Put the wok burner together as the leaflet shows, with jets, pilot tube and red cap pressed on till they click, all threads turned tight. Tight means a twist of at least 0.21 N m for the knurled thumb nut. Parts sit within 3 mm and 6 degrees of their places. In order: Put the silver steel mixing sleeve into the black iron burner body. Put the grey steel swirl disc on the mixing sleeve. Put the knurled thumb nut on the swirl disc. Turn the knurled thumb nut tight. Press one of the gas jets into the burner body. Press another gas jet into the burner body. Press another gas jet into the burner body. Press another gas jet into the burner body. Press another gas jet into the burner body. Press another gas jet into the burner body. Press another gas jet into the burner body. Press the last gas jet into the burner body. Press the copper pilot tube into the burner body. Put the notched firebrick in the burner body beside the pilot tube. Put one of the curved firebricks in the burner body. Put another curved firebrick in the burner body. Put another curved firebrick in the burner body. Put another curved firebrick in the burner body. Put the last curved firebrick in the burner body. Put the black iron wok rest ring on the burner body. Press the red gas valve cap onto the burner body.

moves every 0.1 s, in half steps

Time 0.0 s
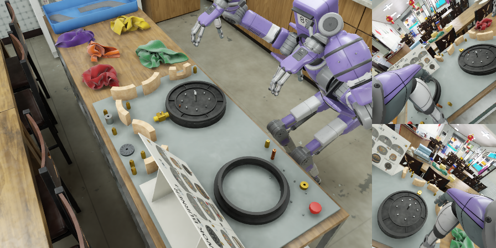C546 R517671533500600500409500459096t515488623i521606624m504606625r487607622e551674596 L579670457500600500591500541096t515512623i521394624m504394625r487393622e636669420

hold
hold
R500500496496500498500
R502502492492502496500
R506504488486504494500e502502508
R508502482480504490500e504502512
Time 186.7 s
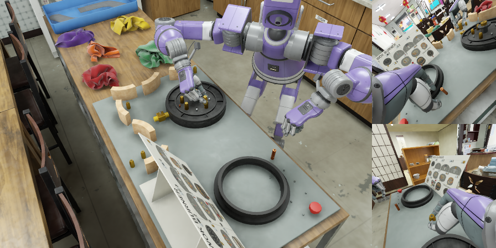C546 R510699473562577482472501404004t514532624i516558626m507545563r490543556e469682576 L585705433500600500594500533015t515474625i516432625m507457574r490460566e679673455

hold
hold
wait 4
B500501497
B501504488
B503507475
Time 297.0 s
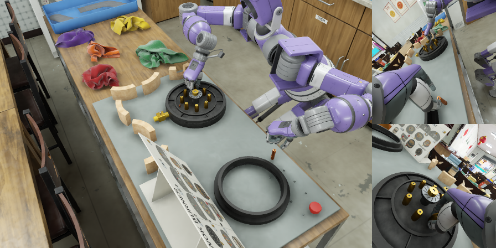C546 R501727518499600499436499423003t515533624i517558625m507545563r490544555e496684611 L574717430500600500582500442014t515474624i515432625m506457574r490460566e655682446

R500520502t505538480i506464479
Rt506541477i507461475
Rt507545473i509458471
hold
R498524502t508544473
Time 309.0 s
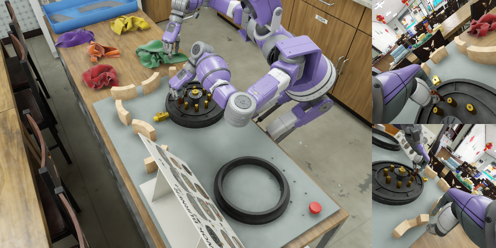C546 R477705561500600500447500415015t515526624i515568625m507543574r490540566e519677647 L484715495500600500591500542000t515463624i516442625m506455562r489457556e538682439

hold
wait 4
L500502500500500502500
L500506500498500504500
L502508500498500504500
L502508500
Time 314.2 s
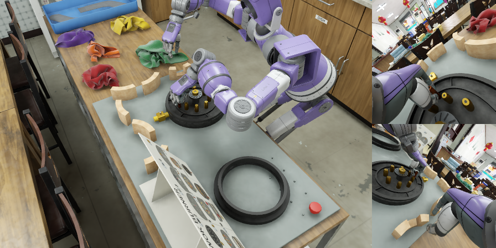C546 R478705561500600500447500415015t515526624i515568625m507543574r490540566e519677647 L485723496498600499591502542000t514460621i515435625m506455562r489457556e539687438

Lt500493497
Lt500493497i500501500
Li500500499
Lt500494497i500499500
hold
hold
Lt501495497
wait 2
L496498498t501502500i500497500m500501503r500501502
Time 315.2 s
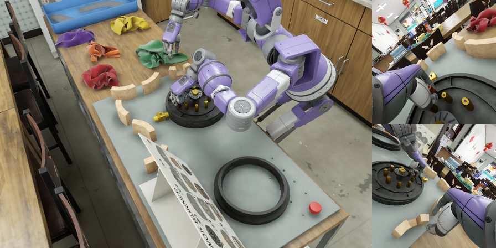C546 R477705561500600500447500415015t515526624i515568625m507543574r490540566e519677647 L485723496498600499591502542000t514459619i515433626m506455562r489457556e539687438

L496496496t501511503i500496500m500502507r501502506
L496494498t501515504i500496500m500501509r501502508
L500494500t501516504m500501507r501502506
Lt500510503m500500502r500501505
L500500500m500500502
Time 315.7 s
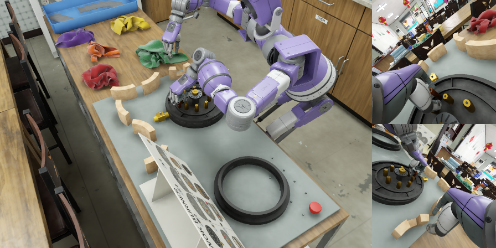C546 R477705561500600500447500415015t515526624i515568625m507543574r490540566e519677647 L485722495498600499591502542019t515477624i515429626m506457571r490460565e539686438

Lm500500502
hold
Lm500499502
hold
hold
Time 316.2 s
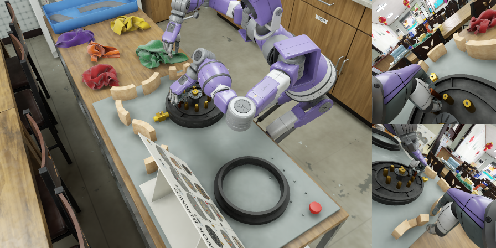C546 R477705561500600500447500415015t515526624i515568625m507543574r490540566e519677647 L484722495498600499591502542020t515477625i515429626m506457574r490460566e539686438

hold
hold
hold
hold
L500484500
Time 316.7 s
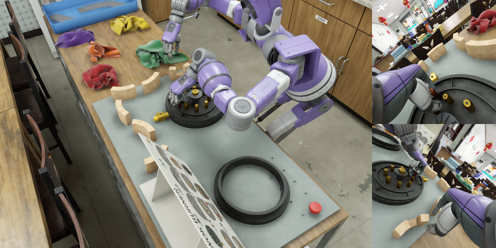C546 R477705561500600500447500415015t515526624i515568625m507543574r490540566e519677647 L485722495498600499591502542020t515477625i515429626m506456574r490460566e539686438

L500468500
L500462500
L500466500500504502500
L502476500498516510500
L504486500498526516500
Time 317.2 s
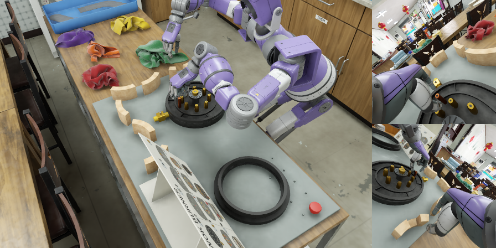C546 R477705561500600500447500415015t515526624i515568625m507543574r490540566e519677647 L485713496493600498594507534020t515477625i515429626m506456574r490460566e540683437

L504490498500528518500
L502492498502530518500
L502492498502530518500e544504466
L502492498504528518500e548502466
L502492498506528518500
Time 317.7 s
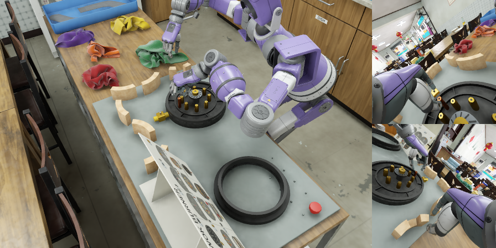C546 R477705561500600500447500415015t515526624i515568625m507543574r490540566e519677647 L485711495476597504597524508020t515477625i515429626m506456574r490460566e551684428

L502492496506528516500
L502494494504524514500
L502496494504518510500
L500498496504510506500
hold
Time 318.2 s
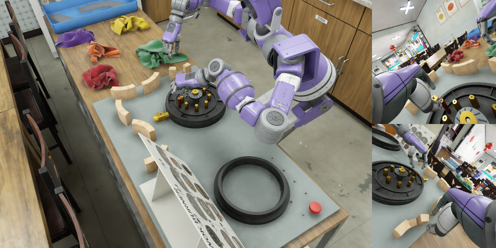C546 R477705561500600500447500415015t515526624i515568625m507543574r490540566e519677647 L485709494468594512594533493020t515477625i515429626m506456574r490460566e562686423

L500500500500500500500
hold
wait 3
Lt504498500i500497500m500500501
Lt528485497i500476499m499498517r500501507
Lt548465485i502455491m497473545r499492533
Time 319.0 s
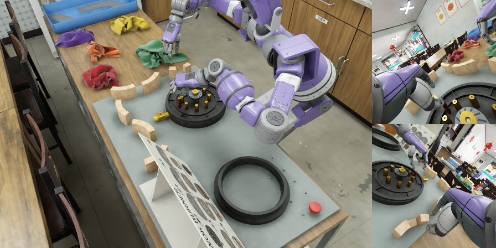C546 R477705561500600500447500415015t515526624i515568625m507543574r490540566e519677647 L485709494468594512594533493020t531471624i515416626m506457583r490461569e562686423

Lt548446469i505440478m496422545r495451554
Lt522438457i510454476m499400517r493407534
Lt496449462i509475483m501415484r494406503
Lt486469476i506491492
Lt492489491i501501502m501487489
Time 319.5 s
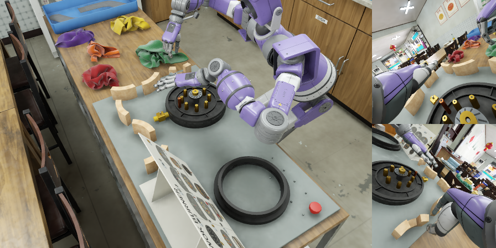C546 R477705561500600500447500415015t515526624i515568625m507543574r490540566e519677647 L485709494468594512594533493029t560398575i526361601m504349605r483361604e562686423

Lt497505504i495521516m499519513r500505503
Lt494520512i491554527m499569520r502549517
Lt484534513i492579520m501601489r506590496
Lt471544504i496566508m502583459r506586463
Lt471539496m503542451r504552450
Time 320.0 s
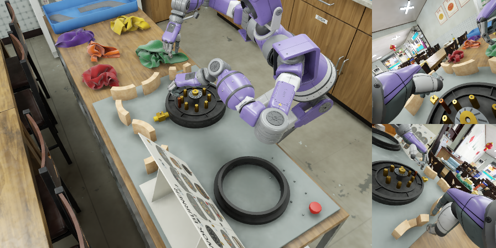C546 R477705561500600500447500415015t515526624i515568625m507543574r490540566e519677647 L485709494468594512594533493000t539435587i516440627m505452592r489454591e562686423

Lt479527495i501514498r501514467
Lt489513495i500505499r501502489
Lt495505497r501500494
L500504500t497502498i501505499
L502514500r500500496
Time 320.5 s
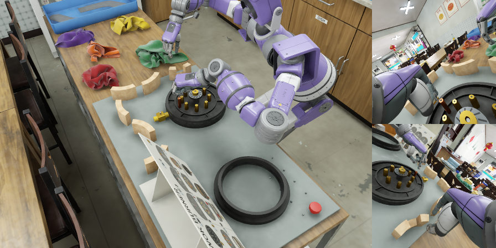C546 R477705561500600500447500415015t515526624i515568625m507543574r490540566e519677647 L485710494468594512594533493000t522455581i517450625m506456575r490460567e562686423

L502520502
L500518500
L500512500
hold
hold
hold
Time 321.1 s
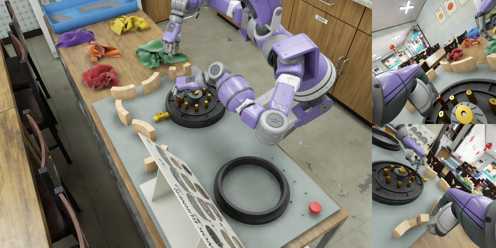C546 R477705561500600500447500415015t515526624i515568625m507543574r490540566e519677647 L485713494468594512594533493000t521456581i518453624m506456575r490460566e563688423

L500504500
L500510500
L500512500
L500512500
L500512500
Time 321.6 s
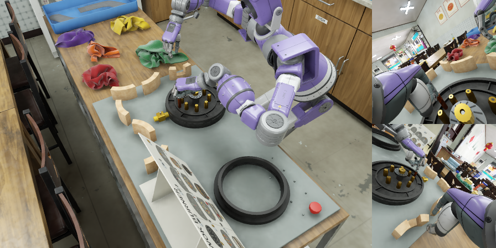C546 R478705561500600500447500415015t515526624i515568625m507543574r490540566e519677647 L485715495467594512594534493000t521456581i518452624m506456575r490460566e563689423

L500516500
Li499499500
hold
hold
Li499498501
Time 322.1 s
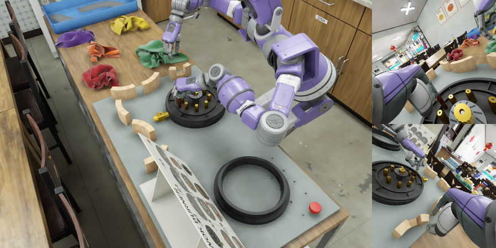C546 R478705561500600500447500415015t515526624i515568625m507543574r490540566e519677647 L485715495467593512594534493000t521456580i517452624m506456575r490460566e563690423

hold
L502516498
L506518498i500501500
L506520498
L504522498i500504499
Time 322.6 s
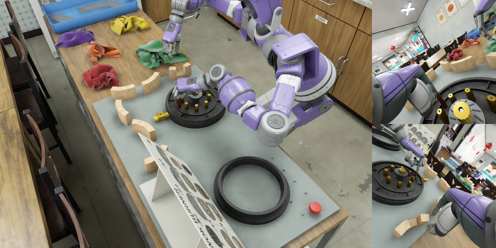C546 R478705561500600500447500415015t515526624i515568625m507543574r490540566e519677647 L486715495466593512593535493000t521456581i516447626m506456575r490460566e564690422

L502524500
L502526500
Li501507498
Li501508498
hold
Li501509497
hold
Li502510497
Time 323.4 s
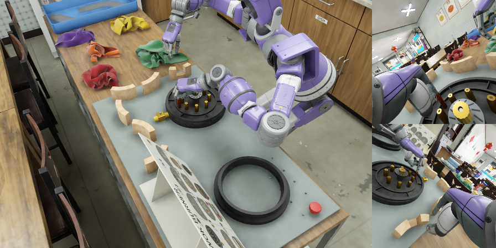C546 R478705561500600500447500415015t515526624i515568625m507543574r490540566e519677647 L486715495465593512593536493000t521456581i516447626m506456575r490460566e564690422

Li502513495
L500518498i502514495
L500512500i502513495
L498510500i502511496
L498506500i502510496
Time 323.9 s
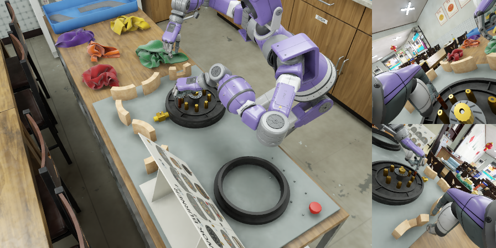C546 R477705561500600500447500415015t515526624i515568625m507543574r490540566e519677647 L485715495467594512594534493000t521456581i518455624m506456575r490460566e564690423

L498504500i501507497
L498500500
L500494500
L500488500
L500476500i499497501
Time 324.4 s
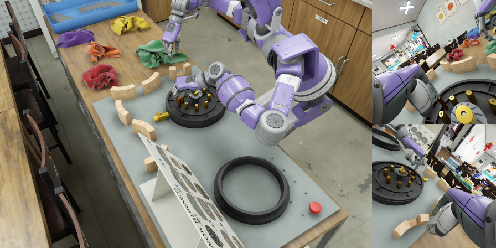C546 R477705561500600500447500415015t515526624i515568625m507543574r490540566e519677647 L485713494468594512594533493000t521456580i519460621m506456575r490460566e563689423

L500472500500506500500i499495502e504480494
L500478500500520502500i499495502
L498484502498532504500
L498490504498536506500i500498501
L500494504500538506500
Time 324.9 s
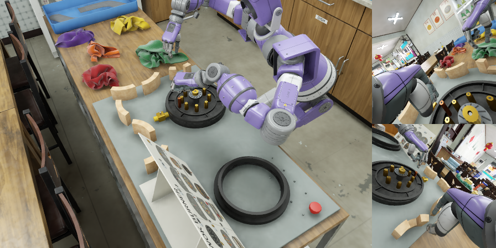C546 R477705561500600500447500415015t515526624i515568625m507543574r490540566e519677647 L485708495469593518589536470000t521456580i518454624m506456575r490460566e567685421

L500496506500538506500i500498501
L500498506500536506500
L498500508500536504500
L498502508500536504500
L498502508502536506500
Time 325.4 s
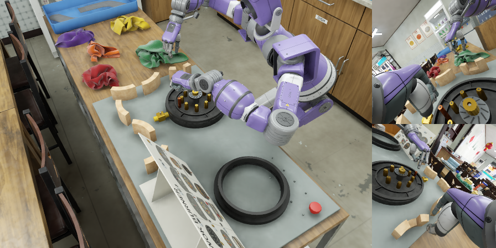C546 R477705561500600500447500415015t515526624i515568625m507543574r490540566e519677647 L485707498472592529571540442000t521456580i518452625m506456575r490460566e569685420

L498502508502538506500
L498502510502538506500
L500502510502538506500
L500502508502536504500e476514512
L498502508502536504500
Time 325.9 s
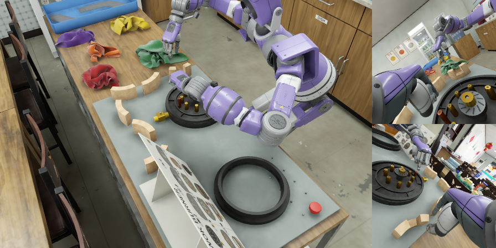C546 R477705561500600500447500415015t515526624i515568625m507543574r490540566e519677647 L484707500480590539545544423000t521456580i518452625m506456575r490460566e564689422

L496500510504538506500
L498502510504536504500
L498502508502528502500
L500502508500518502500
L500502504500510502500
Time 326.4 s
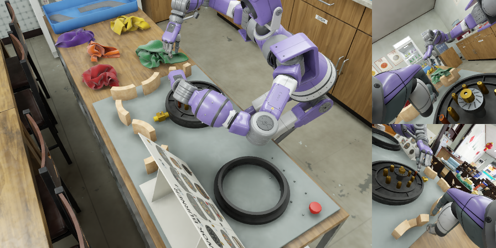C546 R477705561500600500447500415015t515526624i515568625m507543574r490540566e519677647 L484708503488588545523547415000t521456580i518452625m506456575r490460566e556694427

hold
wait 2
Lt504497502i499493502m500500502
Lt517483507i498462504m499499519r500501510
Lt528469507i499430493m498464548r498486540
Lt531458500i509418474m498411539r494440553
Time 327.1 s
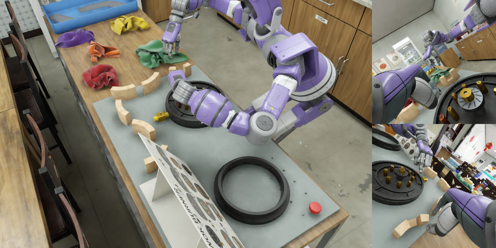C546 R477705561500600500447500415015t515526624i515568625m507543574r490540566e519677647 L484708503488588545522547415000t536442588i515418629m505454597r490461579e556694427

Lt521457488i509441471m499394507r493398523
Lt507467482i509470478r494408492
Lt500482487
Lt497493494m501492492
Lt498498500i501496496r500496496
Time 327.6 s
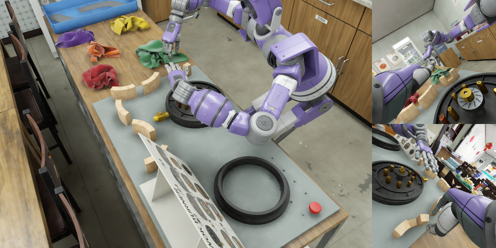C546 R477705561500600500447500415015t515526624i515568625m507543574r490540566e519677647 L484708503488588545522547415027t557397574i526361602m504348604r482357599e556694427

L500514500500500496500
L500532500502500494500t499500502i501497496m500499499
L502550502502500490500t499500500i501497496
L502558502502500488500t499500500e504518502
L502550500502500490500t497499500i500499499
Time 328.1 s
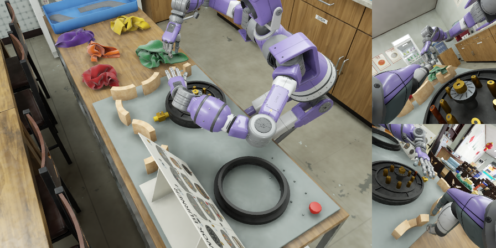C546 R477705561500600500447500415015t515526624i515568625m507543574r490540566e519677647 L485716503493588547525547415030t556397575i527357597m505346602r482355597e556698428

L502534500502498494500t495498500
L502522500502500496500t498499500
L500514500t502501500
Lt503501500
L500502500
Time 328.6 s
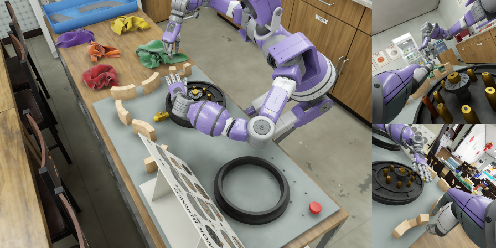C546 R477705561500600500447500415015t515526624i515568625m507543574r490540566e519677647 L485723503497588548527547416030t556396575i527356597m505346602r482355597e556700429

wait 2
Lt501500500
L500504500
L500508500
L500510500t497499500
L500512500
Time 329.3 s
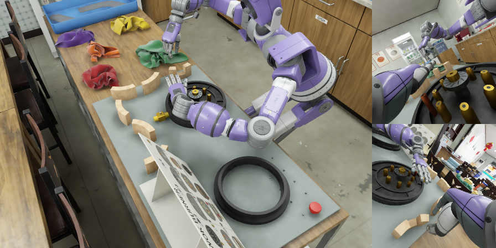C546 R477705561500600500447500415015t515526624i515568625m507543574r490540566e519677647 L485725503497588548527547416030t557397574i527356597m505346602r482355597e556701429

L500512500
L500510500t501500500
L500510500
L500512500
L500512500t501500500
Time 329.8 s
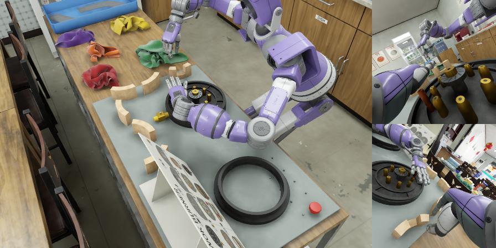C546 R477705561500600500447500415015t515526624i515568625m507543574r490540566e519677647 L485728503497588548527547416030t556396574i527356597m505346602r482355597e557702429

L500512500
L500510500
L500510500t497499500
L500510500t496499500
L500508500t497499500
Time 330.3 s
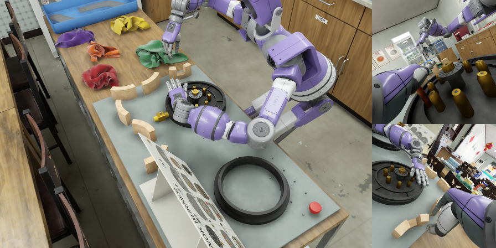C546 R477705561500600500447500415015t515526624i515568625m507543574r490540566e519677647 L485731503497588548527547416030t555396574i527356597m505346602r482355597e557704429

L500508500t502501500
L500508500t502501500
L500506500
L500506500
L500506500
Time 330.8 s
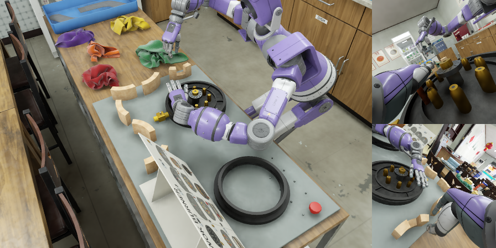C546 R477705561500600500447500415015t515526624i515568625m507543574r490540566e519677647 L485733503497588548527547416030t555396574i527356597m505346602r482355597e557705430

L500506500
L500504500
L500504500
L500504500
L500504500
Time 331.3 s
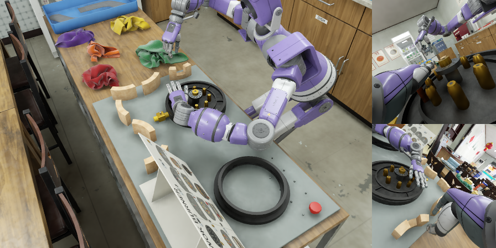C546 R477705561500600500447500415015t515526624i515568625m507543574r490540566e519677647 L485734503497588548527547416030t555396574i527356597m505346602r482355597e557705430

L500504500
L500506500
L500506500
L500506500
L500500500
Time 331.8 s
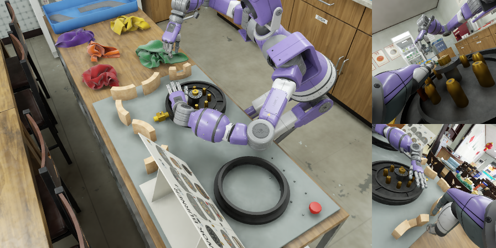C546 R477705561500600500447500415015t515526624i515568625m507543574r490540566e519677647 L485735503497588548527547416030t555396574i527356597m505346602r482355597e557706430

hold
hold
hold
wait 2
L500504500
L500508500
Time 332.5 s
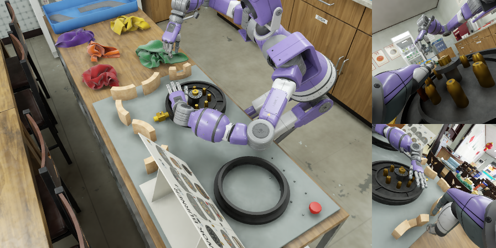C546 R477705561500600500447500415015t515526624i515568625m507543574r490540566e519677647 L485735503497588548527547416030t555396574i527356597m505346602r482355597e557706430

L500510500
L500512500
hold
hold
hold
L502514500
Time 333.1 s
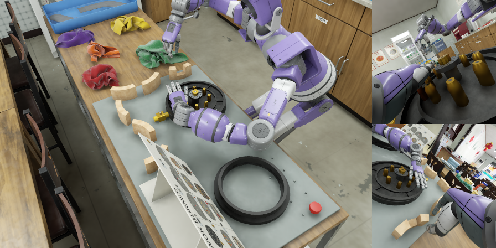C546 R478705561500600500447500415015t515526624i515568625m507543574r490540566e519677647 L485735503497588548527547416030t555396574i527356597m505346602r482355597e557706430

L502518500
L502522500
L502526500
L502530500
L504532500
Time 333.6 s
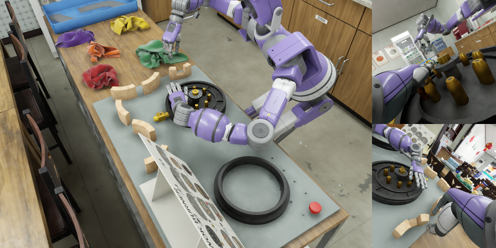C546 R478705561500600500447500415015t515526624i515568625m507543574r490540566e519677647 L485735503496588547527546415030t555396574i527356597m505346602r482355597e557706430

hold
L504530502502500496500
hold
L504530502502500498500
hold
hold
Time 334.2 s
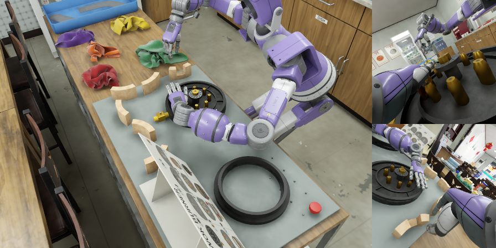C546 R478705561500600500447500415015t515526624i515568625m507543574r490540566e519677647 L484735503496588547527546415030t555396574i527356597m505346602r482355597e557706430

L506514500
L506492500
L504458502
L502426500e498468490
L504418488498494500500
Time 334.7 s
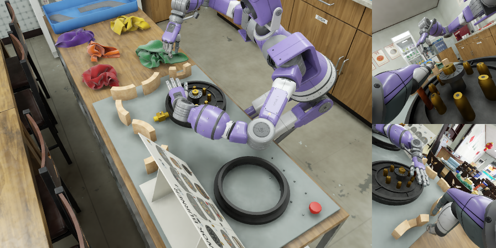C546 R477705561500600500447500415015t515526624i515568625m507543574r490540566e519677647 L485727503497588547527546416030t555396574i527356597m505346602r482355597e557702429

L508426472494486500500
L514442460490478500500
L518460452486472498500
L518470446484468496500
R500498498 L518476444484468494500
